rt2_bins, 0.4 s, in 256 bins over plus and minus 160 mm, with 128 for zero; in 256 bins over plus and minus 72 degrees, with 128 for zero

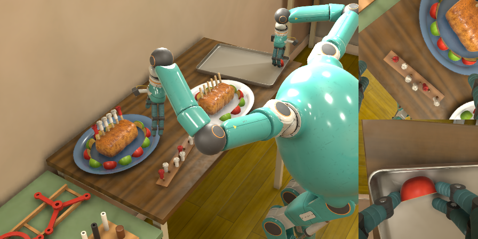R 363 -444 872, -1 0 -100, -11 99 0, 41, tips 0 -30 146, 12 29 147, -12 26 147. L 438 450 1090, 18 11 -98, 75 -66 7, 126, tips 0 75 145, 12 -74 147, -12 -74 147. Base. Camera -394 1415 2048, 47 -64 -61, -83 -56 -6

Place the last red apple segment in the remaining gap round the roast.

0 128 128 132 128 128 128 208 128 131 127 128 126 127 128 125 127 128 128 128 128 128 128 0 128 128 128 128 128 128 128 128 128 128 128 128
